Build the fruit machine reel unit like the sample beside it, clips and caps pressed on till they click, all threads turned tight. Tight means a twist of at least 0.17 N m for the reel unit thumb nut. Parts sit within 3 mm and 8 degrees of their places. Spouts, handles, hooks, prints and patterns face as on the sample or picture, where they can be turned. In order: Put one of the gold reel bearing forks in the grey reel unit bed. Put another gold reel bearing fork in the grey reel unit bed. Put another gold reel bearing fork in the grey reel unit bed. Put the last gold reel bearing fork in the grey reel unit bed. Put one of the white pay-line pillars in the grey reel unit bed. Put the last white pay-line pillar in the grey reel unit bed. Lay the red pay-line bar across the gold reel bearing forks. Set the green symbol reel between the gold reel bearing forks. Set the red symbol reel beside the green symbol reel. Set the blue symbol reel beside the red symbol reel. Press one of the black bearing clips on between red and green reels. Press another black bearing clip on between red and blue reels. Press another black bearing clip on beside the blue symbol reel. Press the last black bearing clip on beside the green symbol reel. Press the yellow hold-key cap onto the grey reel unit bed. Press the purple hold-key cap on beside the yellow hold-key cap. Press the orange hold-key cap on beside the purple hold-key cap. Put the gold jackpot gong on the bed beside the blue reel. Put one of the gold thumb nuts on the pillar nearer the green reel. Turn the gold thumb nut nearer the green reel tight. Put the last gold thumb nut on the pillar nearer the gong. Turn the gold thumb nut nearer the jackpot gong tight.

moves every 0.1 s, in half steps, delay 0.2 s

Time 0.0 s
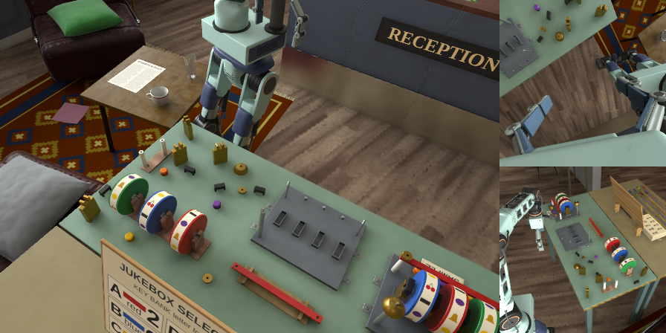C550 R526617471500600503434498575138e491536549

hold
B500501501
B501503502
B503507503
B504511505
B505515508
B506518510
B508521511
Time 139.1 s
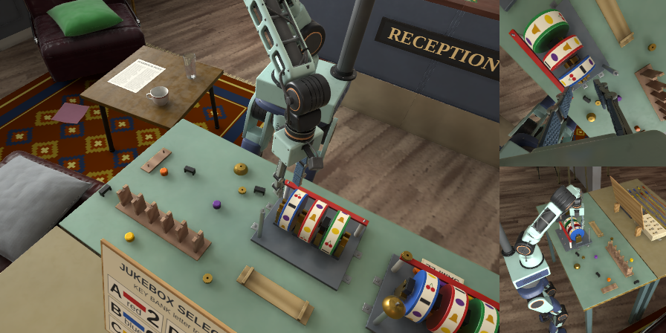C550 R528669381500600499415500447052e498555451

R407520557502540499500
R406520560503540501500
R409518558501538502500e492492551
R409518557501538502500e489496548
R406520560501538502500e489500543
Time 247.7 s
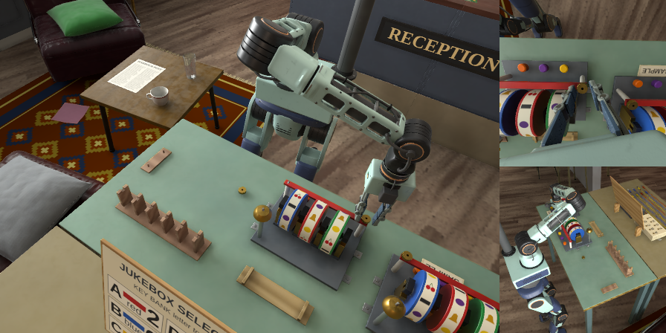C550 R588685366500600500600500493033e513592406

R500502500498436501500
R500500500500476500500
hold
R500500500500500500467
hold
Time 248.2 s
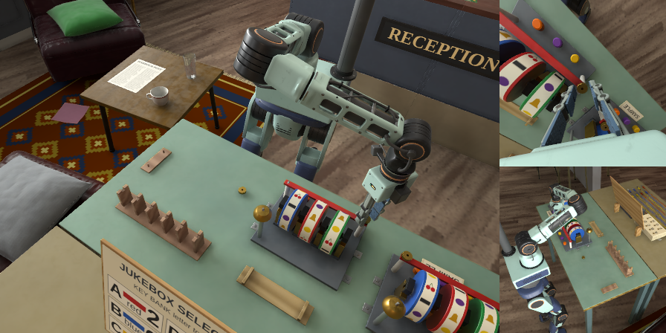C550 R588685366500600500591500542033e511596405

hold
hold
hold
hold
R500500500500508500500
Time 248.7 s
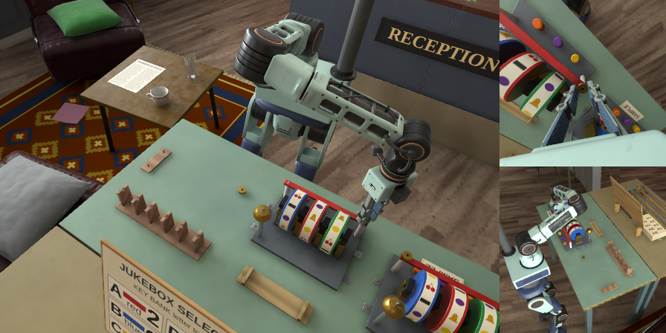C550 R587685366500600499591501542023e511595405

R501500502500546500500
R501500502500588500500e506482504
R501500502502608499500
R501500502502608499500
R501500502500608500500e514474507
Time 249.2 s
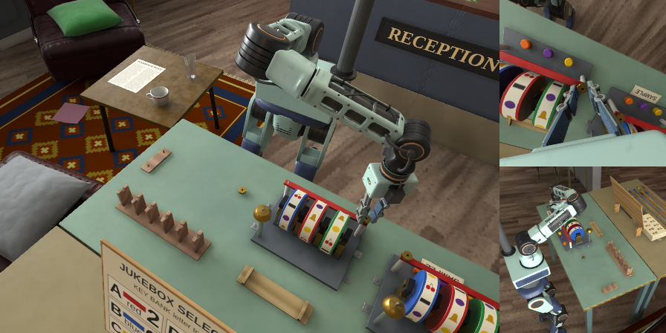C550 R587685366500600499599500489023e513592406

R503500501500610500500
R503500501502612499500
R503500501502612499500e518470508
R503500501500610500500
R503500501500608500500e520474507
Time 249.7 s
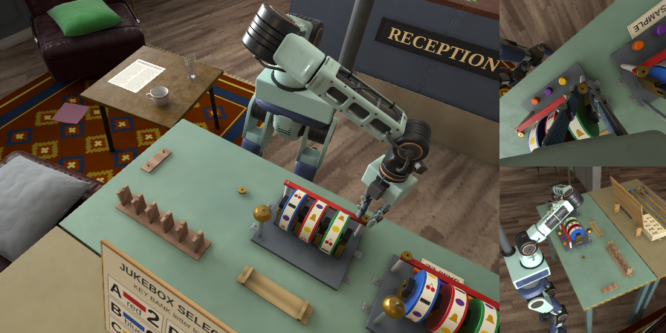C550 R587685366500600499542500409023e517584408

R503500501502610499500
R502500499502608499500
R502500499502610499500e528472510
R502500499502612499500
R502500499500612500500e528474510
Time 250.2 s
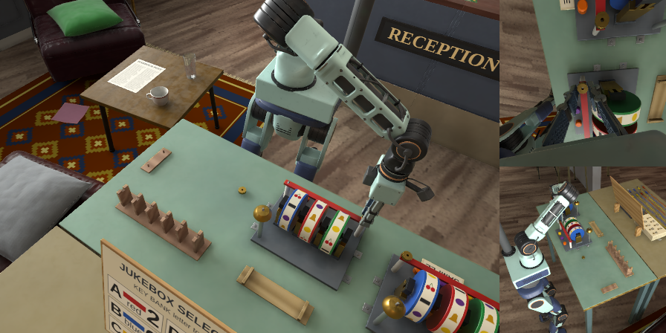C550 R587685366500600499445499417023e523575411

R502500499500608500500
R502500499502608499500
R499500498500612500500e533476512
R499500498500612500500
R499502498500610500500
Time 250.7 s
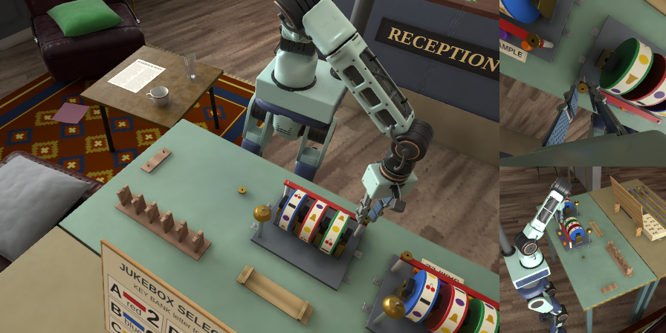C550 R588685366500600500400500505023e531568414

R499502498501610502500e536478514
R499502498501610502500
R497502499501612502500e533482512
R497502499501610502500
R497502499501610502500
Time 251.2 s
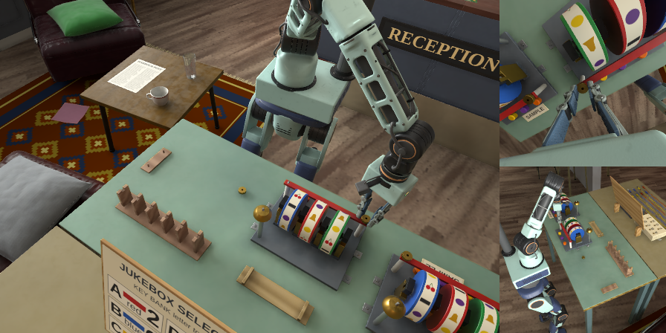C550 R588685366501600500453501588023e540562418

R497502499501610502500e535488512
R496502500502610504500
R496502502501602502500
R496502502501564502500
hold
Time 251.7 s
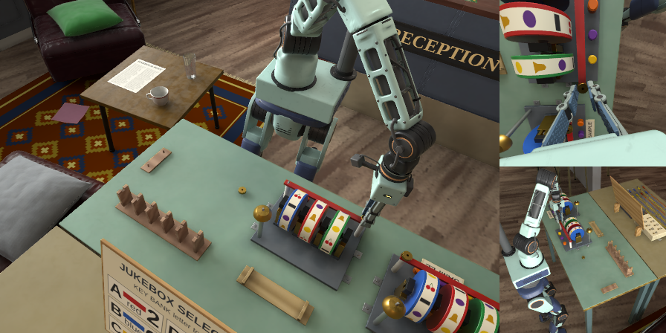C550 R588685366501600499549501587023e550558422

R496502502501504502500
hold
hold
R496502502501498502510
hold
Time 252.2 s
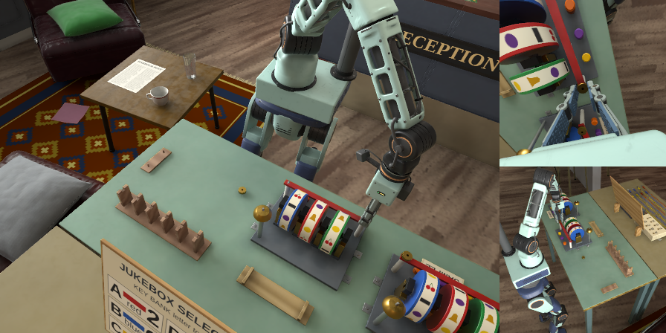C550 R588684366500600499559501581023e551558422

hold
hold
R500500500500492500500
R502500499502454499500
R502500499502414499500
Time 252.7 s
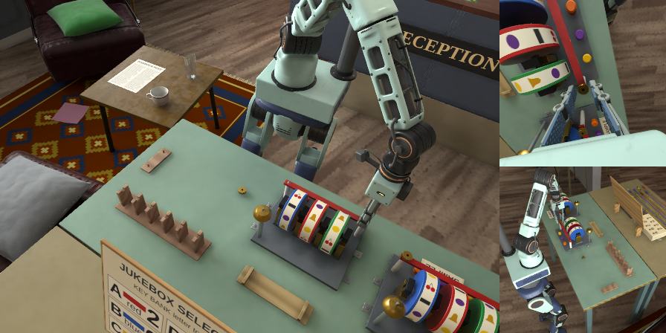C550 R588685366500600499557501582034e551558422

R502500499500392500500
R501500502500390500500
R501500502499390498500
R500500500499394498500e460516486
R500500500500392500500
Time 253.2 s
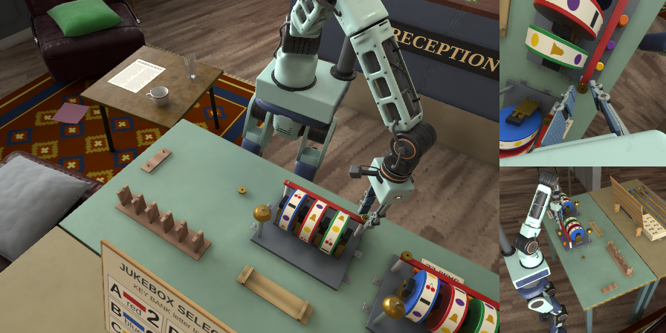C550 R588685366500600499469501595034e544561419

R500500500500390500500
R500500500500390500500
R500500500500392500500e463524483
R500500500502392499500
R501500497500390500500
